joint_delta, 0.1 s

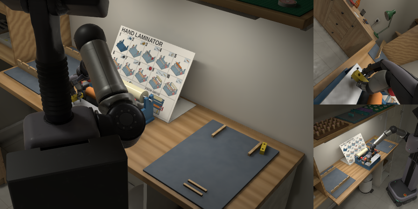R joints 127 -8 -9 82 -108 28 93, 614 -98 971, -1 -1 -100, 86 50 -1, 11, tips 13 27 104, 21 50 105, 5 51 105, -8 36 47. Torso joints 815. Base. Camera -731 27 1779, 80 -27 -54, -31 -95 2

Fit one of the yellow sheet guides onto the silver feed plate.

R500500500500500500500489t503515495i498491497m499493497r500500500 B500500500
